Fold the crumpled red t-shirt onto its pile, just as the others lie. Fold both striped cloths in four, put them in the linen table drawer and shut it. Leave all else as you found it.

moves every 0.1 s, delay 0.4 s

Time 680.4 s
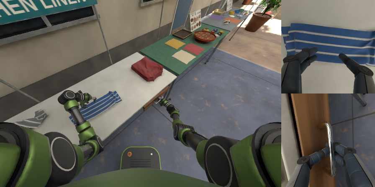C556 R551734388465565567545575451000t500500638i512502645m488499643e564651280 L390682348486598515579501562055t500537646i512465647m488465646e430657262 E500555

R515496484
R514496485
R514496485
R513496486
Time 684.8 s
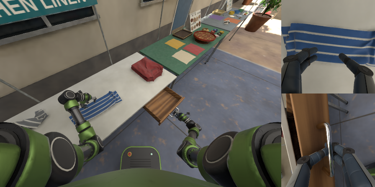C556 R589734349465565567545575451000t500500639i512500645m488497644e567658255 L390682348486598515579501562055t500537646i512465647m488465646e430657262 E500555

hold
hold
Rm500483490
hold
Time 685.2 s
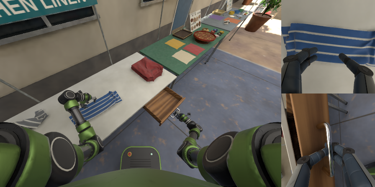C556 R590734347465565567545575451000t500500639i512500645m488497644e567658254 L390682348486598515579501562055t500537646i512465647m488465646e430657262 E500555

R502498497
R505498493
R509498489
R509498490
hold
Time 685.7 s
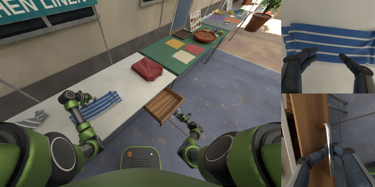C556 R591734346465565567545575451000t500500639i512500645m488498644e567658254 L390682348486598515579501562055t500537646i512465647m488465646e430657262 E500555

R503498496
hold
hold
R505498493
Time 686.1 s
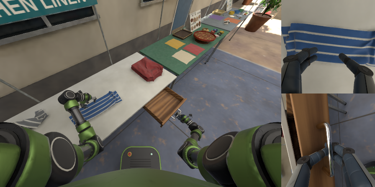C556 R593734344465565567545575451000t500500639i512500645m488498644e568658254 L390682348486598515579501562055t500537646i512465647m488465646e430657262 E500555

R509498489
R509498489i500477485
hold
hold
hold
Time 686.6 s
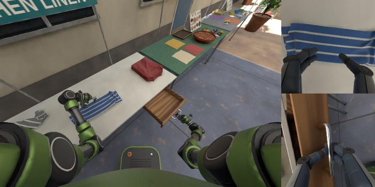C556 R594734343465565567545575451000t500500639i512500645m488497644e568658254 L390682348486598515579501562055t500537646i512465647m488465646e430657262 E500555

hold
R505498493
R509498489
R509498489m500484490
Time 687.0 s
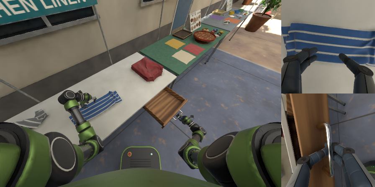C556 R596734341465565567545575451000t500500639i512500645m488497644e569658254 L390682348486598515579501562055t500537646i512465647m488465646e430657262 E500555

R506498492
hold
hold
hold
R505498493
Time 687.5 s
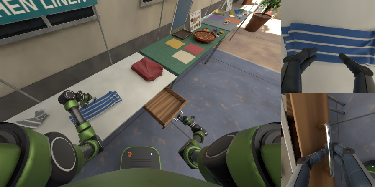C556 R597734339465565567545575451000t500500639i512500645m488497644e569658253 L390682348486598515579501562055t500537646i512465647m488465646e430657262 E500555

R509498489
R509498489m500482489
R506498492
hold
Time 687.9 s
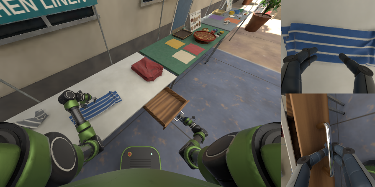C556 R598734338465565567545575451000t500500639i512500645m488497644e570658253 L390682348486598515579501562055t500537646i512465647m488465646e430657262 E500555

hold
Ri500479487
hold
R501498498
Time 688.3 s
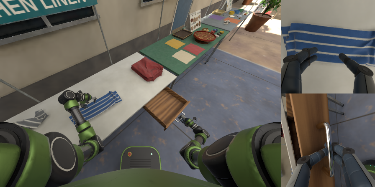C556 R600734336465565567545575451000t500500639i512500645m488497644e570658253 L390682348486598515579501562055t500537646i512465647m488465646e430657262 E500555

R505498493
R509498489
R509498489
hold
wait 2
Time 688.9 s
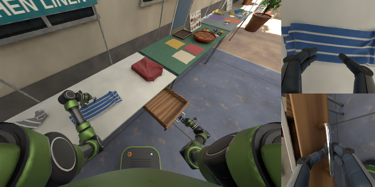C556 R601734335465565567545575451000t500500639i512500645m488497643e571658253 L390682348486598515579501562055t500537646i512465647m488465646e430657262 E500555

hold
R505498494
R509498490
R509498489
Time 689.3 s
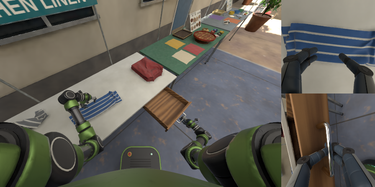C556 R603734333465565567545575451000t500500639i512500645m488497643e572657253 L390682348486598515579501562055t500537646i512465647m488465646e430657262 E500555

hold
hold
hold
hold
R505498493
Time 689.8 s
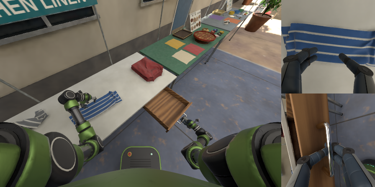C556 R605734331465565567545575451000t500500639i512500645m488497643e573657253 L390682348486598515579501562055t500537646i512465647m488465646e430657262 E500555

R509498489
R509498489
hold
Rt500519488
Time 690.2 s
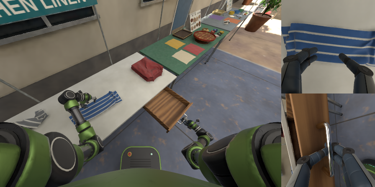C556 R605734331465565567545575451000t500500639i512500645m488497643e573657253 L390682348486598515579501562055t500537646i512465647m488465646e430657262 E500555

hold
hold
R502498498t500510494i500489494m500491495
R499498500t500500499i500499500m500500501
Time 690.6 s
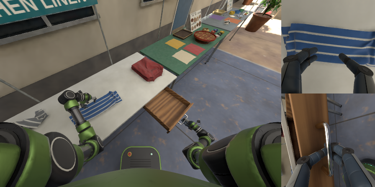C556 R607734329465565567545574451000t500498640i512499645m488496643e575657252 L390683348486598515579501562055t500537646i512465647m488465646e431657262 E500555

R499498501t500499500i500501500m500501500
R499498500t500493502i500510500m500511501
Rt500481504i500516500m500520501
Rt500478504i500518500m500522501
Rt500485503i500516501m500517502
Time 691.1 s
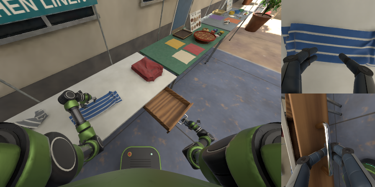C556 R607734329465566567546574451000t500497640i512500646m488497644e574657252 L390682348486598515579501562055t500537646i512465647m488465646e430657262 E500555

Rm500510501
hold
Rt500495502
hold
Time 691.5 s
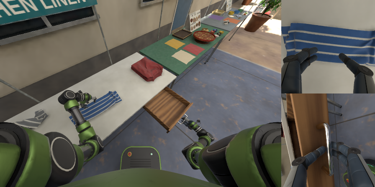C556 R606734330465565567546574451015t500482644i512514646m488514645e573657253 L390682349486598515579501562055t500537646i512465647m488465646e430657263 E500555

Rt500494502
Rt500494502
Rt500494502
Rt500494501
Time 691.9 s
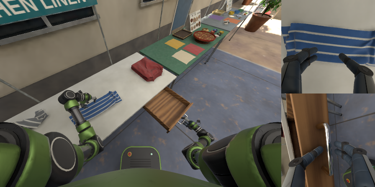C556 R606734330465565567546574451028t500478644i512523647m488523646e573657253 L390682349486598515579501562055t500537646i512465647m488465646e430657263 E500555

Rt500494501
hold
hold
hold
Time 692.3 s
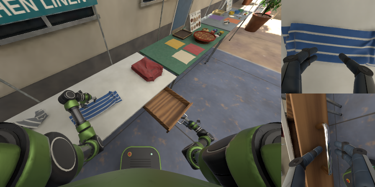C556 R606734330466565567546574451030t500476646i512523647m488524646e573657253 L390682349486598515579501562055t500537646i512465647m488465646e430657263 E500555

R499498498
R501496496
R503492492
R505488488t500497500
R507484484500500499500t500501499
R509480481500500498500t500503499
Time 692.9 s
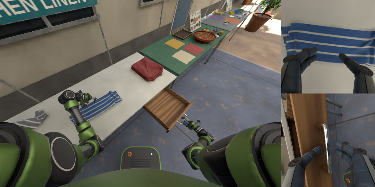C556 R607734330466565567546574451032t500474646i512523647m488524646e573657253 L390682349486598515579501562055t500537646i512465647m488465646e430657263 E500555

R509475479500499495500t500504499
R509470477501499491500
R508465477501498486500
R508461476501497483500
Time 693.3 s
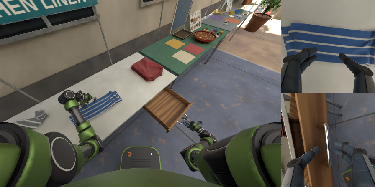C556 R608730326466566567546574451035t500472646i512523647m488524646e571658251 L390682349486598515579501562055t500537646i512465647m488465646e430657263 E500555

R508459475501497480500
R508458475501497480500
R507461477502497481500
R506465480501497483500
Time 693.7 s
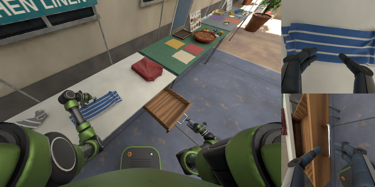C556 R611721319472569567554569452032t500475645i512523647m488524646e564659247 L390682349486598515579501562055t500537646i512465647m488465646e430657263 E500555

R505473484501498486500
R504481488501498490500
R502489493
R501494496
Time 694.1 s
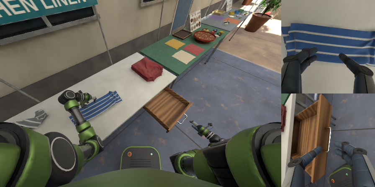C556 R614708312485572567569556455032t500475645i512523647m488524646e555660243 L390682349486598515579501562055t500537646i512465647m488465646e430657263 E500555

R501497498500500499500
hold
hold
hold
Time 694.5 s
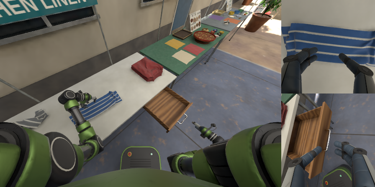C556 R615702308492573568576549457032t500475645i512523647m488524646e551660242 L390682349486598515579501562055t500537646i512465647m488465646e430657263 E500555

L501504501499500499500
L501511503497500498500
L502522507494500496500
L503532511492500495500
L503540514490500494500
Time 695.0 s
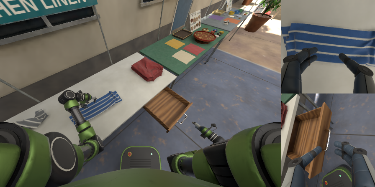C556 R616702308492573568576548456032t500475645i512523647m488524646e550660242 L390682349486598515579501562055t500537646i512465647m488465646e430657263 E500555

L504543515489500494500
L503540512491500495500
R500500499 L503533509493500496500
L502525505
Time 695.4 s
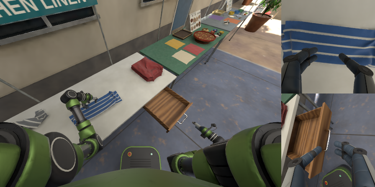C555 R616702308492573568576548456032t500475645i512523647m488524646e550660242 L390688351490599510579502562055t500537646i512465647m488465646e429656265 E500555

L501519502
L500515500
L500512499
L500509499
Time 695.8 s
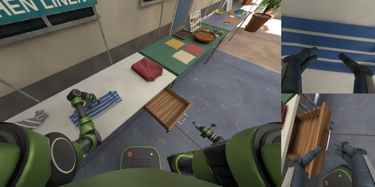C556 R616702308492573568576548456032t500475645i512523647m488524646e550660242 L391701354496600499579504561055t500537646i512465647m488465646e426653271 E500555

L500506499
hold
hold
hold
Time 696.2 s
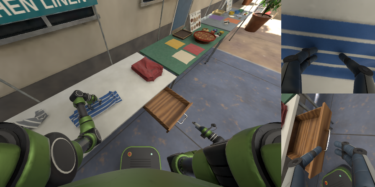C556 R616702308492573568576548456032t500475645i512523647m488524646e550660242 L392707355497600498579504561055t500537646i512465647m488465646e425653273 E500555

Lt500495500i500505500m500505500
hold
Li500505500m500505500
L500503498t500495500i500505500m500505500
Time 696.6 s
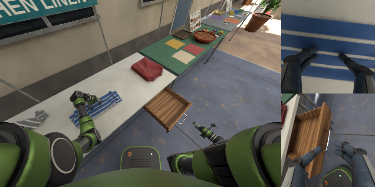C555 R615702308492573568576548456032t500475645i512523647m488524646e550660242 L391708356497600498579503561054t500536645i512465647m488465646e425653273 E500555

Li500505500m500505500
Lt500496500i500505500m500505500
Lt500496500i500505500m500505500
Lt500496500i500505500m500505500
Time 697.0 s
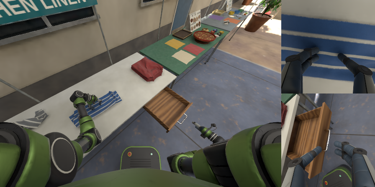C555 R615702308492573568576548456032t500475645i512523647m488524646e550660242 L392708356497600498579503561047t500533645i512470647m488469647e425653273 E500555

Lt500496500i500505500m500505500
Lt500496500i500505500m500505500
Li500505500m500505500
Lt500499501i500505500m500505500
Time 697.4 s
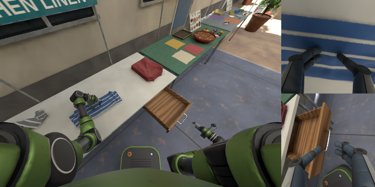C555 R615702308492573568576548456032t500475645i512523647m488524646e550660242 L392708356497600499579503561038t500531645i512476647m488475646e425653273 E500555

Lt500501501i500505500m500505500
Li500505500m500505500
Li500505500m500505500
Lt500501500i500505500m500505500
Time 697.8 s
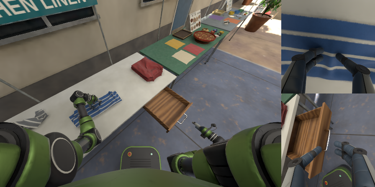C555 R615702308492573568576548456032t500475645i512523647m488524646e550660242 L392708356497600498579503561030t500528645i512482647m488481646e425653273 E500555

Li500505500m500505500
Li500505500m500505500
Li500505500m500505500
Li500506500m500505500
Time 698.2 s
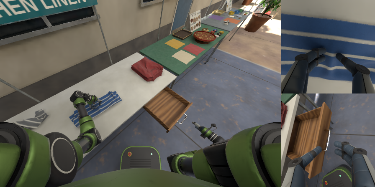C555 R615702308492573568576548456032t500475645i512523647m488524646e550660242 L392708356497600499579503561024t500529645i512487647m488487647e425653273 E500555

Li500506500m500505500
Li500506500m500506500
Lm500506500
Lt500488497i500510495m500509495
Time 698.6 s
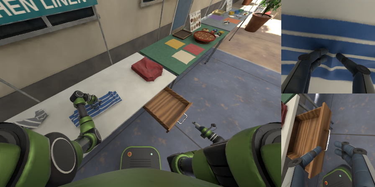C555 R615702308492573568576548456032t500475645i512523647m488524646e550660242 L392708356497600498579503561020t500529645i512493647m488492647e425653273 E500555

Lt500474491i500519489m500518489
Lt500466485i500524484m500522485
Lt500475488i500518489m500519489
Lm500517490
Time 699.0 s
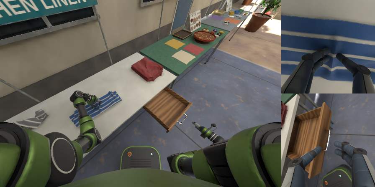C555 R615702308492573568576548456032t500475645i512523647m488524646e550660242 L391708356497600498579504561015t500530645i512498647m488498647e425653273 E500555

hold
Lt500476489
hold
Lm500517490
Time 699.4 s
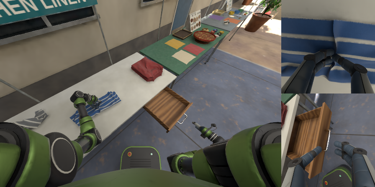C556 R616702308492573568576548456032t500475645i512523647m488524646e550660242 L392709355497600498579504561000t500518642i512506643m488506642e425653272 E500555

hold
hold
Lm500517489
Lt500475488
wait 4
L500498499
L500496499
L500492499
L500487499
L500483499
L500480499
L500477500
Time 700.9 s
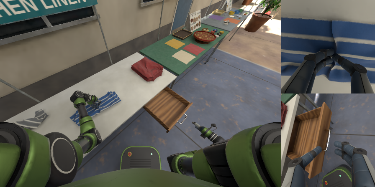C556 R616702308492573568576548456032t500475645i512523647m488524646e550660242 L392708355497600498579504561000t500518642i512506643m488507643e426653272 E500555

L500474499500500499500
L500472500
L500470499
L500468499501500499500
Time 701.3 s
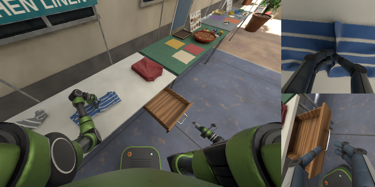C556 R616702308492573568576548456032t500475645i512523647m488524646e550660242 L392703355496600498579504561000t500518642i512506643m488507643e426653273 E500555

L500467499
L500467499501500498500
L500467499
L500469499501500498500
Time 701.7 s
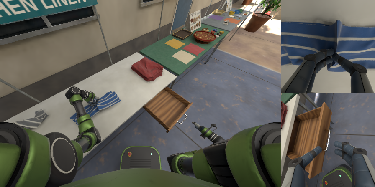C556 R616702308492573568576548456032t500475645i512523647m488524646e550660242 L392694355497600498579503561000t500518642i512506643m488507643e425653273 E500555

L500472499
L500479499
L500484499
hold
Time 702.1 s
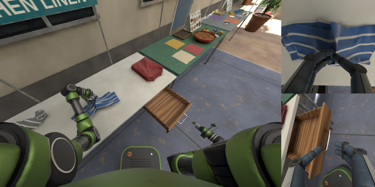C556 R616702308492573568576548456032t500475645i512523647m488524646e550660242 L392684355499600499579501561000t500518642i512506643m488507643e424652275 E500555

hold
hold
hold
hold
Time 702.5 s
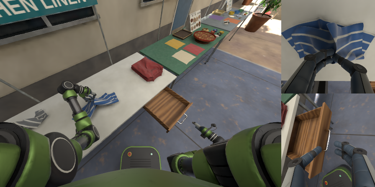C556 R616702308492573568576548456032t500475645i512523647m488524646e550660242 L392678355500600500579500561000t500518642i512506643m488507643e422651276 E500555

hold
L501499499
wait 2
L503500497501500500500
L505501495
L509502490502500501500
L512503486502500502500
L516505481503500503500
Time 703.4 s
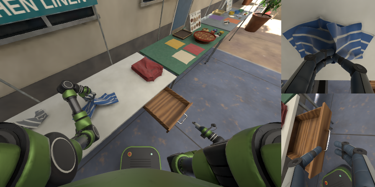C556 R616702308492573568576548456032t500475645i512523647m488524646e550660242 L392677355500600500579500561000t500518642i512506643m488507643e422651277 E500555

L519506479504500503500
L521509477504500503500
L521510477504500503500
L521513477504500503500
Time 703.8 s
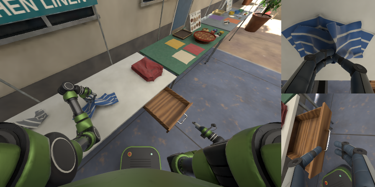C556 R616702308492573568576548456032t500475645i512523647m488524646e550660242 L394678353499600501579500561000t500518642i512506643m488507643e424652274 E500555

L520515478504500503500
L519517479504500503500
L518518480504500503500
L516518482504500503500
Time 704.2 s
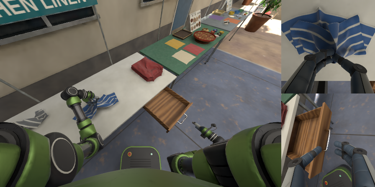C556 R616702308492573568576548456032t500475645i512523647m488524646e550660242 L400680347496600505579500561000t500518642i512506643m488507643e431656265 E500555

L514516483
L511513487503500502500
L508509490
hold
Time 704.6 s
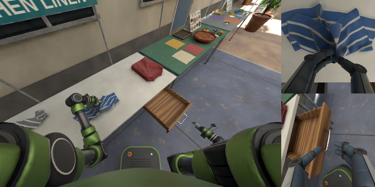C556 R616702308492573568576548456032t500475645i512523647m488524646e550660242 L406685340492599510579500562000t500518642i512506643m488507643e438659254 E500555

hold
hold
hold
hold
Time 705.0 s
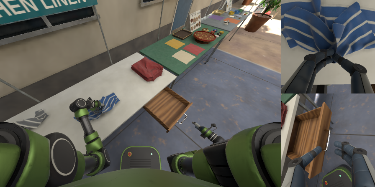C555 R616702308492573568576548456032t500475645i512523647m488524646e550660242 L410690336490599513579500562000t500518642i512506643m488507643e442660246 E500555

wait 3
L501501498
L503502496501500501500
L506505493
L508508490
L511511487501500501500
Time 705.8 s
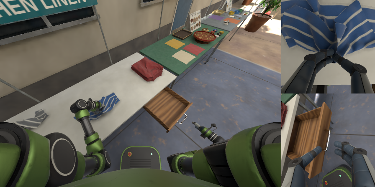C555 R616702308492573568576548456032t500475645i512523647m488524646e550660242 L410691336490599513579500562000t500518642i512506643m488507643e443660245 E500555

L512513486502500501500
L513514485
L511512487502500501500
L509509489
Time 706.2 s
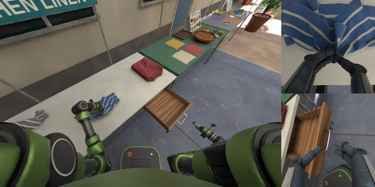C555 R616702308492573568576548456032t500475645i512523647m488524646e550660242 L412692334489598514579500562000t500518642i512506643m488507643e444660243 E500555

L506507492
L504504495
hold
hold
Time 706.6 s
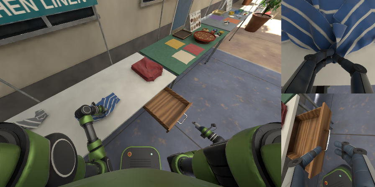C555 R616702308492573568576548456032t500475645i512523647m488524646e550660242 L416697330488598516579500562000t500518642i512506643m488507643e448659236 E500555

hold
hold
Lt500478490i500513491m500513491
Lt500491497i500495499m500495499
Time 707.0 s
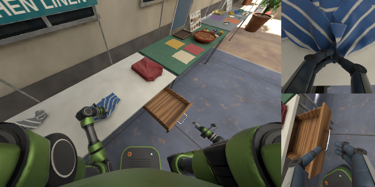C555 R616702308492573568576548456032t500475645i512523647m488524646e550660242 L417698328487598516579500562000t500518642i512506643m488507643e449659233 E500555

Lt500506502i500475503m500475503
Lt500512503i500470503m500470503
Lt500515504i500471503m500471503
Lt500508502i500484501m500484501
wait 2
